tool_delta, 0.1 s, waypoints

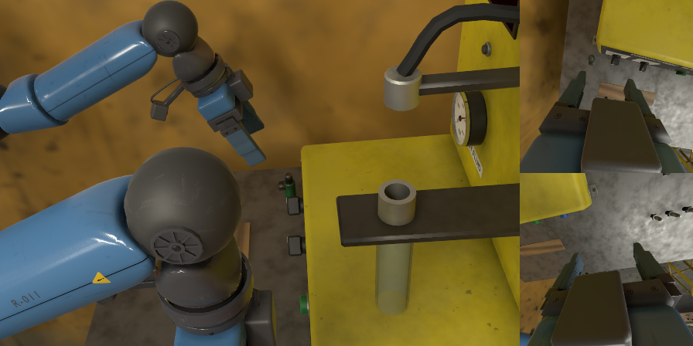R -78 474 273, 0 100 0, -2 0 -100, 94. L -73 548 732, 40 92 2, 3 1 -100, 72. Camera 738, -7 64 76, 99 12 0

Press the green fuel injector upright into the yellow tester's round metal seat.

R500500500 L481486537502526498495
